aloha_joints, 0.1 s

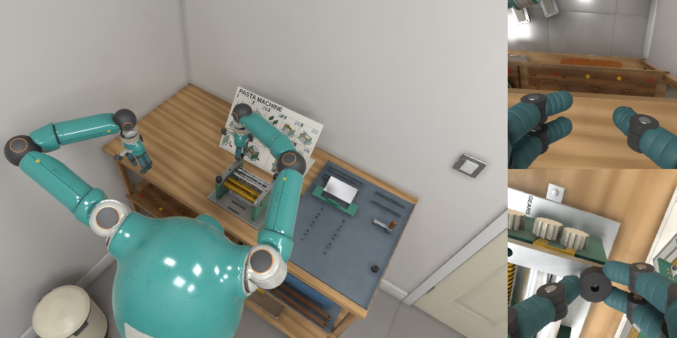R joints 113 28 -89 60 -71 85 -129, 554 0 149, 1 0 -100, 100 5 1, 15, tips 0 -16 145, 12 16 146, -12 15 146. L joints 127 103 -103 128 -69 86 120, 332 330 200, 0 -1 -100, 29 96 -1, 31, tips 0 25 146, 12 -23 146, -12 -23 147. Torso joints 470. Base. Camera -371 -264 1249, 62 13 -78, 29 -96 6
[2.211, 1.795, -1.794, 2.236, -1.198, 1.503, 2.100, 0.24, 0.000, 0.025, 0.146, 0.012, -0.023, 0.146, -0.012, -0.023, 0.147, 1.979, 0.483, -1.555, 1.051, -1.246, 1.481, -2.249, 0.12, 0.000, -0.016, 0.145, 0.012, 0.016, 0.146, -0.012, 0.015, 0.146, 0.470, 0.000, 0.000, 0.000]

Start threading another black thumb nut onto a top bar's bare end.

[2.212, 1.797, -1.793, 2.236, -1.197, 1.505, 2.099, 0.24, 0.000, 0.024, 0.146, 0.012, -0.022, 0.146, -0.012, -0.024, 0.147, 1.995, 0.481, -1.584, 1.048, -1.216, 1.461, -1.760, 0.00, 0.000, 0.004, 0.136, 0.012, 0.003, 0.141, -0.012, -0.002, 0.140, 0.470, 0.000, 0.000, 0.000]
